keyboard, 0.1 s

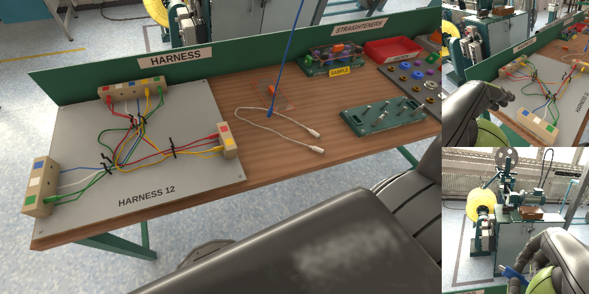R 67 -122 385, -46 85 27, 22 -19 96, 0, tips 18 36 106, 19 57 108, 7 45 63, -10 43 56, -22 42 51. L -564 229 97, 60 79 -11, -29 8 -95, 96, tips 15 12 123, 21 -106 124, 4 -106 125, -13 -107 122, -28 -104 102. Base. Head -23 57. Camera 486, 0 84 55, 100 0 0

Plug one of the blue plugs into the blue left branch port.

R> d3 s1 L> d2 r1 s1 B 3 4 0.0
